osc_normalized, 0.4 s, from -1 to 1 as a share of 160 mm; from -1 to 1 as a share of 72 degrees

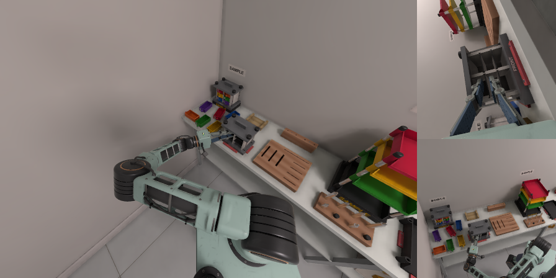R 498 -17 62, 22 -98 1, 1 0 -100, 18. Base. Camera -4 131 647, 63 -3 -78, -6 -100 0

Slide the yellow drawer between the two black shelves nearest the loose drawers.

[-0.153, 0.183, -0.006, 0.007, 0.007, 0.008, 0.65, 0.000, 0.000, 0.000]
